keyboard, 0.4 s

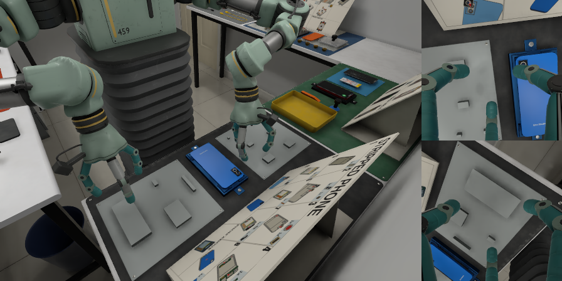R -201 427 290, 18 95 -26, -60 32 73, 98, tips 0 -57 147, 49 28 147, -49 29 147. L 117 456 434, 14 94 -30, -49 -20 -85, 68, tips 0 41 145, 37 -21 145, -37 -21 145. Base. Camera 517, 1 70 72, 100 -1 0

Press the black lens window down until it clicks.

L> d36 r19 w87 i3 l2 thumb 0 2 1
